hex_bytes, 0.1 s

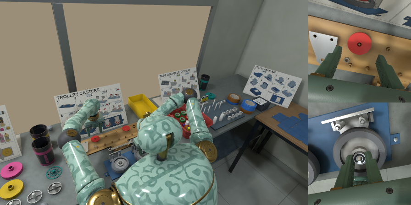R 21 861 705, 0 100 0, 84 0 55, 20. L -284 848 819, 0 100 -1, 84 1 55, 63. Base. Camera 926, 6 58 81, 99 -10 0

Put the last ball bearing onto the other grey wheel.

8027FC80A800800800FF78008008008008008006DE800800800
